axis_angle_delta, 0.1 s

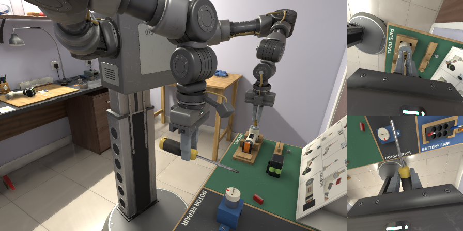R 461 -213 1010, 0 0 -100, 26 -97 0, 26. L 397 300 918, 0 0 -100, 97 26 0, 8. Base. Camera 744 -547 1291, -65 65 -39, 70 71 1

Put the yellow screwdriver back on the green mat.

right position: 0.1 0.0 0.0; rotation: -0.35 0.94 0.04 0.1; gripper: 0.0
left position: 0.0 0.0 -1.0; rotation: -0.63 0.77 -0.08 0.1; gripper: 0.0
